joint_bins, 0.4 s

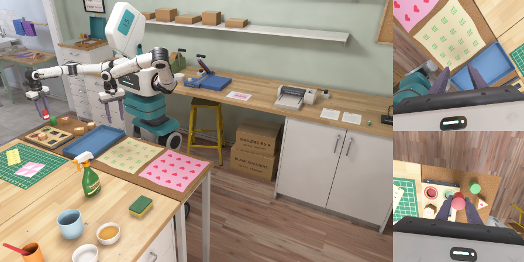R joints 84 58 -73 78 -95 102 -82, 511 -419 996, -1 0 -100, -98 -19 1, 38. L joints 144 29 -127 119 -49 68 136, 352 126 1070, 0 0 -100, 94 -35 0, 57. Torso joints 386. Base. Camera 1173 1419 1837, -66 -56 -50, -64 76 -2

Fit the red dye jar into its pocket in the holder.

140 63 121 35 113 121 100 56 107 202 122 154 73 153 162 114 128 128 128 128
